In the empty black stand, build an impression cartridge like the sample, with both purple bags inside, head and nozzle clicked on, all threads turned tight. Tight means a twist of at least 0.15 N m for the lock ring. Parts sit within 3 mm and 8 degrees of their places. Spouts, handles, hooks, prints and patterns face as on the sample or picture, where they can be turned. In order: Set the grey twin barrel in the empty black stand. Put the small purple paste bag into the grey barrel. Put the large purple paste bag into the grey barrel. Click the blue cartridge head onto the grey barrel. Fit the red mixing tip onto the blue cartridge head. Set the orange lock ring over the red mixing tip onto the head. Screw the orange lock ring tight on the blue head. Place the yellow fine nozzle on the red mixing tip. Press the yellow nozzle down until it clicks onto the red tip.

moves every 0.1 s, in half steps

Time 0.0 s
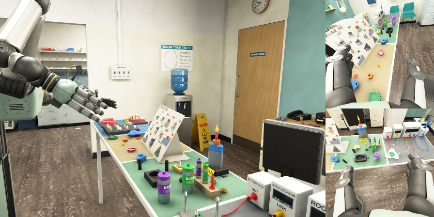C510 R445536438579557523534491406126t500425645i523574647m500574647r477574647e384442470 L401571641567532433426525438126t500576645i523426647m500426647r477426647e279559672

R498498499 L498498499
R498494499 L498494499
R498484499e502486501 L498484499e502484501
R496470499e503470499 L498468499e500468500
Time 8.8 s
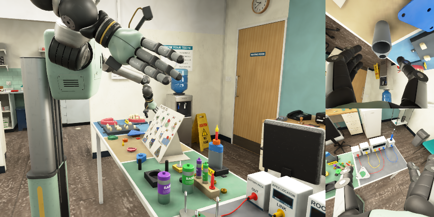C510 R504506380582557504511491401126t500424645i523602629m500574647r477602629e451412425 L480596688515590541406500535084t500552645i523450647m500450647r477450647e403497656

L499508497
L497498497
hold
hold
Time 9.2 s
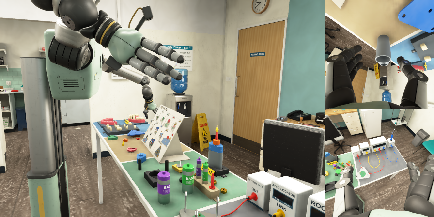C510 R503506380582557504511491401126t500424645i523602629m500574647r477602629e451412425 L480596688515590541406500535084t500552645i523450647m500450647r477450647e403497656

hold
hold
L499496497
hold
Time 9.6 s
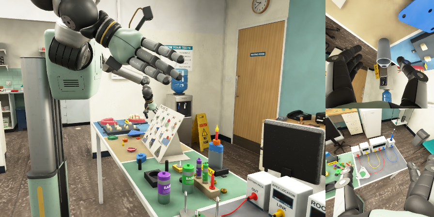C510 R504506380582557504511491401126t500424645i523602629m500574647r477602629e451412425 L480596688515590541406500535084t500552645i523450647m500450647r477450647e403497656

hold
hold
L499476502500498500500
L503454510
L508438524503492499500
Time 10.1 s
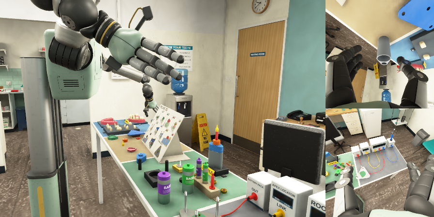C510 R504506380582557504511491401126t500424645i523602629m500574647r477602629e451412425 L481591689515590541406500534084t500552645i523450647m500450647r477450647e402496656

L513432543505488498500
L513456560507486498500
L513488570507486498500
L507532560507486498500
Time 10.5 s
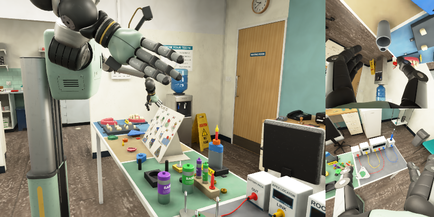C510 R503506380582557504511491401126t500424645i523602629m500574647r477602629e451412425 L484582701512588546403500525084t500552645i523450647m500450647r477450647e406498656

L497560544506486500500
L490562522
L490546505503498499500
L492522497
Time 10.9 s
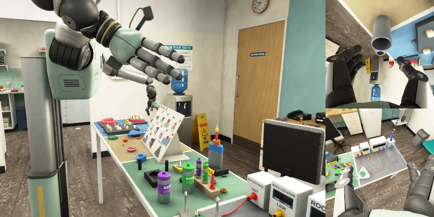C510 R504506380582557504511491401126t500424645i523602629m500574647r477602629e451412425 L483595707509587549402500518084t500552645i523450647m500450647r477450647e409504655

hold
hold
hold
L499524497t500497500i500501500m500501500r500501500
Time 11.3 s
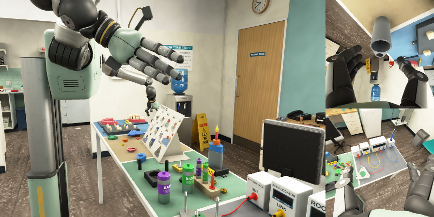C510 R503506380582557504511491401126t500424645i523602629m500574647r477602629e451412425 L483595707509586549402500519084t500552645i523450647m500450647r477450647e409505655

L499550496t500494500i500504500m500504500r500504500
L499558496
L501550496t500497500i500504500m500504500r500504500
L499536497t500498500i500505500m500505500r500505500
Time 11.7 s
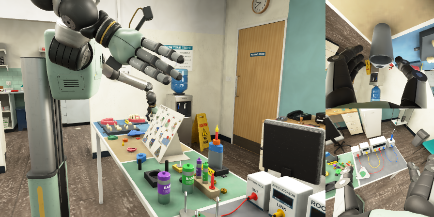C510 R504506380582557504511491401126t500424645i523602629m500574647r477602629e451412425 L483607707509587549402500519076t500547645i523454647m500454647r477454647e411511653

L497524497
Li500505500m500505500r500505500
Lt500498500i500505500m500505500r500505500
L498496499t500497500i500505500m500505500r500505500
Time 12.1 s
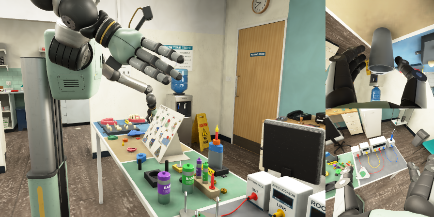C510 R503506380582557504511491401126t500424645i523602629m500574647r477602629e451412425 L483610707509586549402500519069t500546645i523459647m500459647r477459647e412512652

Li500505500m500505500r500505500
Lt500496500i500505500m500505500r500505500
Lt500496500i500505500m500505500r500505500
Lt500496500i500505500m500505500r500505500
Lt500495500i500505500m500505500r500505500
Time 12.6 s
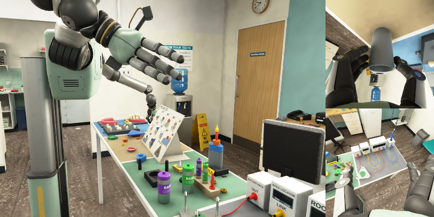C510 R504506380582557504511491401126t500424645i523602629m500574647r477602629e451412425 L483610707509586549402500519058t500542645i523466647m500466647r477466647e412512652

Lt500495500i500505500m500505500r500505500
Lt500500499i500506500m500506500r500506500
Li500506500m500501500r500506500
Li500506500r500506500
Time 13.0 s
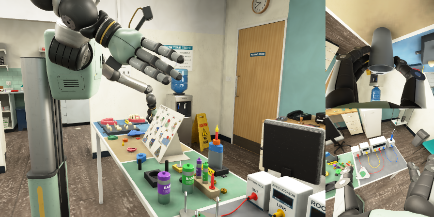C510 R504506380582557504511491401126t500424645i523602629m500574647r477602629e451412425 L483610707509586549402500519055t500541645i523472647m500468647r477472647e412512652

Li500506500r500506500
Li500501499r500506499
Lt500494500i500503499m500504499r500503499
Lt500482498i500507498m500509498r500506498
Lt500472494i500513496m500514496r500511496
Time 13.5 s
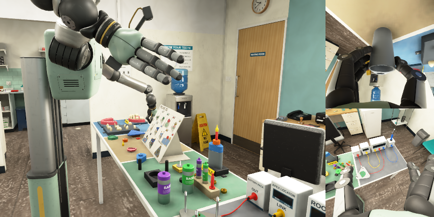C510 R504506380582557504511491401126t500424645i523602629m500574647r477602629e451412425 L483610707509586549402500519053t500541645i523475647m500470647r477476647e412512652

L499492497t500471493i500514496m500514497r500514496
L499470497t500471492i500515495m500516496r500515495
L499442497t500472493i500515496
L504414495
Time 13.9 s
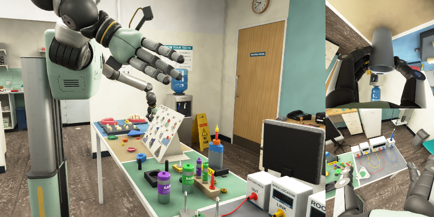C510 R504506380582557504511491401126t500424645i523602629m500574647r477602629e451412425 L483604707510586549402500519051t500539644i523475646m500470646r477476647e410509653

L507398492
L513390488500502500500
L517392481500508500500
L522394474500520500500
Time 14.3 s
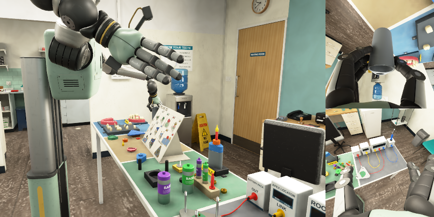C510 R503506380582557504511491401126t500424645i523602629m500574647r477602629e451412425 L486582704511586549402501521051t500539645i523476646m500470646r477476647e408501655

L524398468500532500500
L526400462500544500500
L527402454500552500500
L527410446500554500500
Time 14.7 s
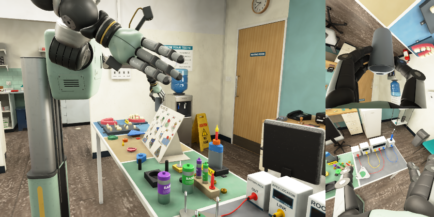C510 R504506380582557504511491401126t500424645i523602629m500574647r477602629e451412425 L493561696525587543413500550051t500539645i523476646m500470646r477476647e402491656

L529416440500552500500
L530420432500554500500
L530426426500554500500
L527434418500554500500
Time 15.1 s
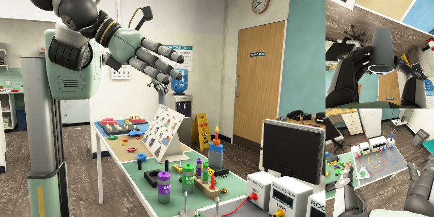C510 R504506380582557504511491401126t500424645i523602629m500574647r477602629e451412425 L500544682540587530440500580051t500539645i523476646m500470646r477476647e399485656

L524444413500552500500
L522452408500552500500
L519458403500552500500
L516466400500554500500
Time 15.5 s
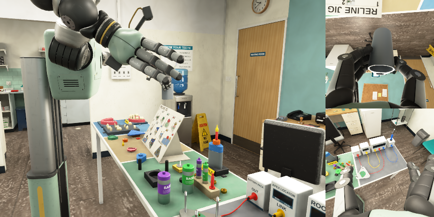C510 R503506380582557504511491401126t500424645i523602629m500574647r477602629e451412425 L505534662548587513475500597051t500539645i523476646m500470646r477476647e400486656

L515474397500554500500
L511482396499554497500
L507488394498554499500e527516501
L504494393500552500500e536516500
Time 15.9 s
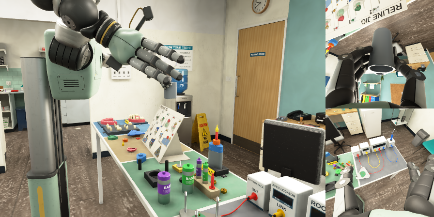C510 R504506380582557504511491401126t500424645i523602629m500574647r477602629e451412425 L508531639549587492515500599051t500539645i523476646m500470646r477476647e405489656

L502498392500552500500e537510498
L499504394500554500500e537504498
L499508394500554500500e541502497
L495514394500554500500e544502496
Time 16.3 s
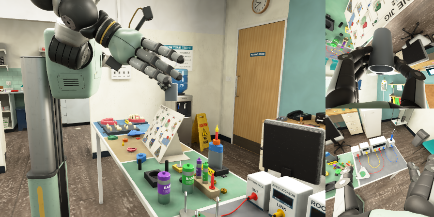C510 R504507380582557504511491401126t500424645i523602629m500574647r477602629e452412424 L509532616543587474553500585051t500539645i523476646m500470646r477476647e413491656

L494516396500554500500e544494494
L492520396498554499500e551492494
L489522399500550500500e555496489
L487528398500544500500e556502486
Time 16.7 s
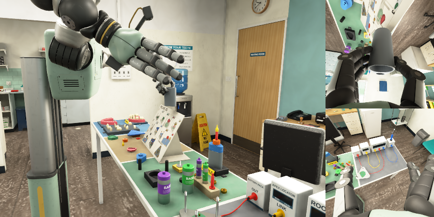C510 R504506380582557504511491401126t500424645i523602629m500574647r477602629e451412425 L508536593529587460581500558051t500539645i523476646m500470646r477476647e424490654

L487530398500536500500e557510482
L485532399498522499500e555516483
L482534400498510499500
L480538400
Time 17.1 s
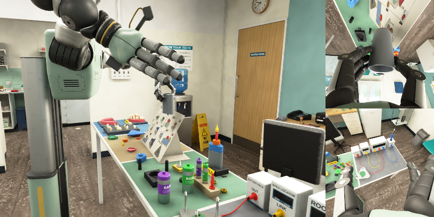C510 R504506379582557504511491401126t500424645i523602629m500574647r477602629e451412425 L505544571521587455591500542051t500539645i523476646m500470646r477476647e435493650

L479540404
L478542405
L478546405
L477548407
